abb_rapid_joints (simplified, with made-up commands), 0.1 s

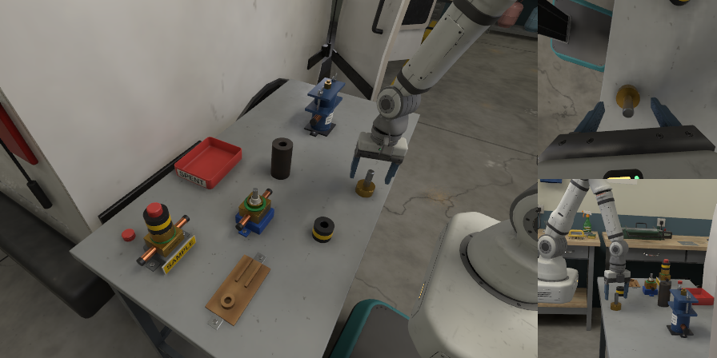R joints 23 21 139 1 21 -137, 376 -131 861, 0 1 -100, 92 39 0, 82. Torso joints 487. Base. Camera 272 515 1387, 41 -61 -68, -81 -58 3
MoveAbsJ [22.8,20.8,138.7,1.1,20.5,-137.1], v10, fine, tool0;
g_MoveTo 82.4;
Set_torso [487.2];
Set_base [0.0,0.0,0.0];

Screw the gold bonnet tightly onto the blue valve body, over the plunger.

MoveAbsJ [22.8,21.3,138.6,1.0,20.4,-137.8], v30, fine, tool0;
Set_base [0.1,0.0,0.0];
